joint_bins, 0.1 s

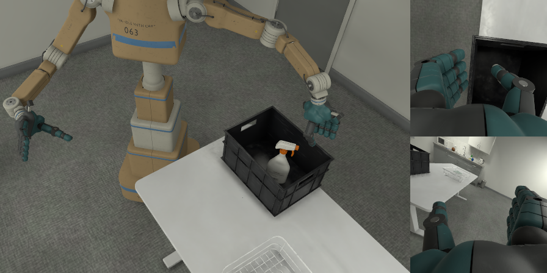R joints 20 33 61 120 -65 -26, 640 -272 305, 56 82 -7, 78 -50 37, 156, tips 0 -96 181, 43 93 184, 14 93 184, -14 93 184, -43 93 184. L joints 0 80 57 -106 68 -69, 361 859 300, 17 25 -95, 79 -61 -2, 60, tips 0 45 180, 43 -41 184, 14 -41 184, -14 -41 184, -43 -41 184. Torso joints 661. Camera 1491 508 1458, -66 -9 -75, -17 98 4

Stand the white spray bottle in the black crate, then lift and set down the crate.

128 128 128 128 128 128 255 128 128 128 128 128 128 128 128 128 128 128 128 128 128 128 141 123 108 126 130 106 97 128 128 128 128 128 128 128 128 128 128 128 128 128 128 128 128
